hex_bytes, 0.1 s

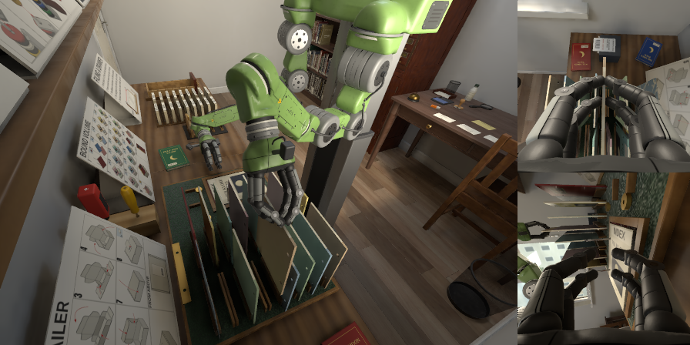R -146 613 737, 39 19 -90, -8 98 18, 21, tips 18 -18 146, 18 19 146, -18 18 147, -18 -17 146. L 58 354 278, 24 79 -57, -92 0 -40, 0, tips 18 7 146, 18 -6 146, -18 -8 147, -18 9 147. Base. Camera 695, 3 66 75, 100 -5 0

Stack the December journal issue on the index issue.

80C7077E9897817712D7A8008008008008008008008008008007F4807800800800800800800FFF800800800800800800800800800800800800800800800
